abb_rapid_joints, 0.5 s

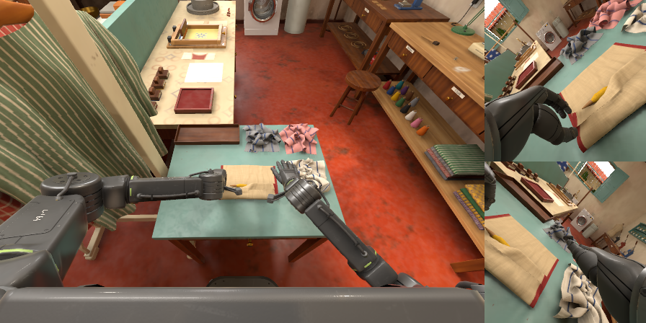R joints 3 27 -33 115 -5 -67 44, 458 -143 886, 14 0 -99, 99 1 14, 25, tips 46 87 62, 22 121 81, 3 129 86, -15 121 82, -33 103 72. L joints 54 32 -97 101 15 -68 90, 472 75 851, -1 0 -100, -100 0 1, 24, tips 13 -21 105, 20 -57 105, 6 -57 105, -8 -34 56, -18 -33 50. Torso joints 839. Base. Head 0 54. Camera 126 0 1499, 58 0 -81, 0 -100 0
T_ROB_R: MoveAbsJ [2.6,27.2,-33.5,115.3,-5.4,-66.6,43.6], vmax, fine, tool0;
T_ROB_R: g_MoveTo 25.0;
T_ROB_R: Set_thumb [46.3,87.2,62.4];
T_ROB_R: Set_index [22.4,120.7,81.4];
T_ROB_R: Set_middle [3.4,128.7,85.7];
T_ROB_R: Set_ring [-14.9,121.2,81.7];
T_ROB_R: Set_little [-33.2,102.9,71.7];
T_ROB_L: MoveAbsJ [53.8,31.9,-96.8,101.1,14.7,-68.3,90.2], vmax, fine, tool0;
T_ROB_L: g_MoveTo 23.7;
T_ROB_L: Set_thumb [12.8,-21.0,104.7];
T_ROB_L: Set_index [19.8,-57.2,105.5];
T_ROB_L: Set_middle [5.6,-57.4,105.3];
T_ROB_L: Set_ring [-8.2,-34.4,55.7];
T_ROB_L: Set_little [-18.1,-33.3,50.2];
Set_torso [839.5];
Set_base [0.0,0.0,0.0];
Set_head [0.0,54.5];

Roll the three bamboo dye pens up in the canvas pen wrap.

T_ROB_R: g_MoveTo 24.6;
T_ROB_R: Set_index [22.6,120.5,81.7];
T_ROB_R: Set_middle [3.6,128.2,86.3];
T_ROB_R: Set_little [-33.2,102.6,71.9];
T_ROB_L: MoveAbsJ [53.2,30.9,-96.7,98.8,15.0,-67.0,89.8], vmax, fine, tool0;
T_ROB_L: Set_thumb [13.0,-21.0,104.8];
T_ROB_L: Set_index [19.8,-57.3,105.6];
T_ROB_L: Set_middle [5.6,-57.6,105.3];
T_ROB_L: Set_ring [-8.2,-33.3,55.6];
T_ROB_L: Set_little [-17.6,-32.9,49.9];
Set_base [-0.1,0.0,0.0];
Set_head [0.1,54.4];
